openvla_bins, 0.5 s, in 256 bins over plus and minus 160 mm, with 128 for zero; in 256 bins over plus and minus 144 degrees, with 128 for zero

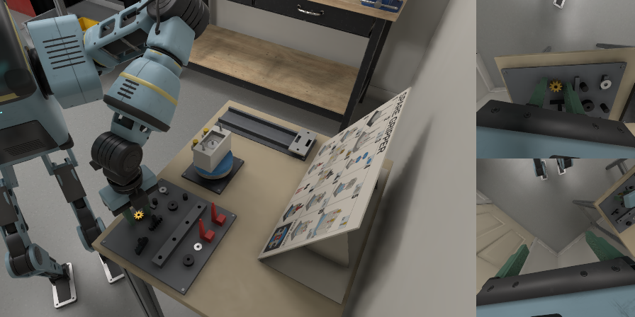R -507 38 445, -3 68 74, 88 -33 34, 110. L -234 132 796, -2 68 73, 72 -50 49, 32. Base. Camera 1554, 3 -68 -74

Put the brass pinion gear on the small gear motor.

128 128 128 128 128 128 255 128 126 125 128 128 128 26 128 128 128
